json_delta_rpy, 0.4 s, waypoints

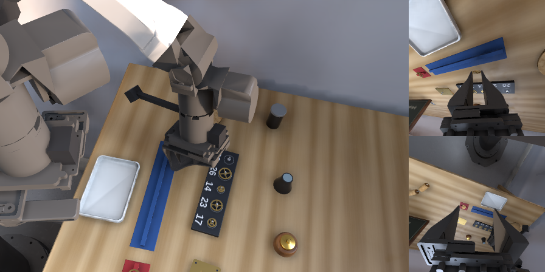R 324 -65 223, 3 1 -100, -6 100 1, 75. L 520 82 35, 7 -29 -95, 49 84 -22, 19. Camera 510 -250 633, 9 55 -83, 100 -3 9

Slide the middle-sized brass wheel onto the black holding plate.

{"right": {"position": {"x": 0.1, "y": 0.0, "z": 0.0}}, "left": {"position": {"x": 60.3, "y": 12.7, "z": 10.2}, "rotation": {"roll": -3.5, "pitch": -18.6, "yaw": 4.3}, "grip": 0.23}}
